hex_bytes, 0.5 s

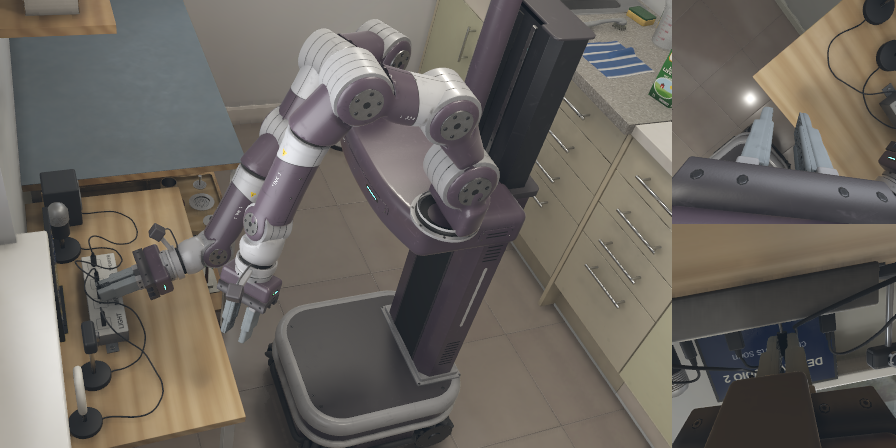R -279 1123 921, -88 23 -42, 43 1 -90, 9. L -17 1034 790, -14 96 -25, -87 0 49, 27. Base. Camera 1806, 11 69 72, 99 -15 0

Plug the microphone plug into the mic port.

89C7F581F7E980D7EEFFF800800800800800800B75800800800
